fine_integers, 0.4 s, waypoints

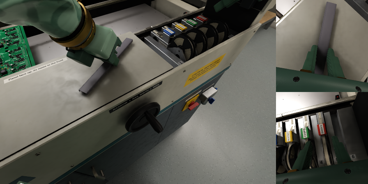R 701 -156 1028, 44 43 -79, 71 -71 1, 42. L 468 136 966, 49 -13 -86, -26 -97 0, 21. Camera 217 14 1194, 58 11 -81, 19 -98 0
70078,-15650,102773,-25523,-10619,-8821,4190,46800,13586,96634,29408,-3893,7988,2122

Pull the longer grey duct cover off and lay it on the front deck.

70029,-15707,102736,-25483,-10549,-8718,4190,46799,13587,96434,29421,-3878,7967,5022
